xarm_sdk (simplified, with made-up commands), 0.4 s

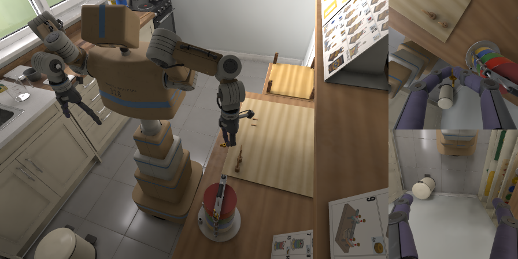R 345 -29 393, 0 0 -100, 0 100 0, 126, tips 0 -74 146, 0 74 147. L 242 521 304, 0 0 -100, 81 58 0, 0, tips 0 6 145, 0 -8 146. Base. Camera 760 610 957, -62 -26 -74, -32 94 -7
right.set_servo_cartesian([344.7, -28.5, 392.5, -179.8, -0.1, -180.0])
right.set_gripper_position(850)
right.move_thumb(0.0, -74.4, 146.1)
right.move_index(0.0, 73.7, 146.7)
left.set_servo_cartesian([242.1, 520.7, 304.3, -179.8, 0.2, 125.7])
left.set_gripper_position(0)
left.move_thumb(0.0, 6.4, 145.2)
left.move_index(0.0, -7.6, 146.4)
base.move(0.0, 0.0, 0.0)

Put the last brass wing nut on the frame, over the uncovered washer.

right.set_servo_cartesian([344.9, -29.2, 392.7, -179.8, -0.1, -180.0])
left.set_servo_cartesian([242.3, 520.1, 304.7, -179.9, 0.2, 125.7])
left.move_thumb(0.0, -8.2, 137.3)
left.move_index(0.0, 14.9, 133.9)
base.move(66.5, 7.6, -0.1)
